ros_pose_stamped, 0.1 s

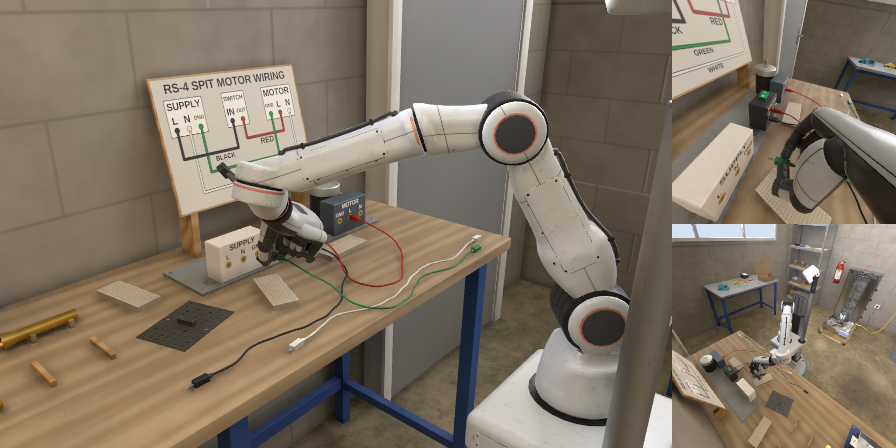R 635 212 902, 42 -1 -91, -2 -100 0, 0, tips 25 52 154, 27 80 157, 9 64 89, -14 61 79, -31 59 72. Base. Camera -216 930 1407, 64 -68 -36, -73 -68 -1
pose: {position: {x: 0.6350, y: 0.2124, z: 0.9021}, orientation: {x: 0.977, y: -0.012, z: 0.215, w: 0.001}}
gripper: {position: 0.0000}
thumb: {thumb_x: 0.0247, thumb_y: 0.0520, thumb_z: 0.1539}
index: {index_x: 0.0266, index_y: 0.0797, index_z: 0.1566}
middle: {middle_x: 0.0090, middle_y: 0.0641, middle_z: 0.0891}
ring: {ring_x: -0.0142, ring_y: 0.0613, ring_z: 0.0795}
little: {little_x: -0.0311, little_y: 0.0589, little_z: 0.0721}
base: {forward: 0.0000, left: 0.0000, turn_left: 0.000}

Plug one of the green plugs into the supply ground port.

pose: {position: {x: 0.6587, y: 0.2072, z: 0.8869}, orientation: {x: 0.976, y: -0.011, z: 0.217, w: 0.004}}
thumb: {thumb_x: 0.0264, thumb_y: 0.0618, thumb_z: 0.1499}
index: {index_x: 0.0281, index_y: 0.0697, index_z: 0.1514}
middle: {middle_x: 0.0090, middle_y: 0.0642, middle_z: 0.0891}
ring: {ring_x: -0.0144, ring_y: 0.0617, ring_z: 0.0791}
little: {little_x: -0.0305, little_y: 0.0589, little_z: 0.0722}
base: {forward: 0.0001, left: 0.0000, turn_left: 0.000}
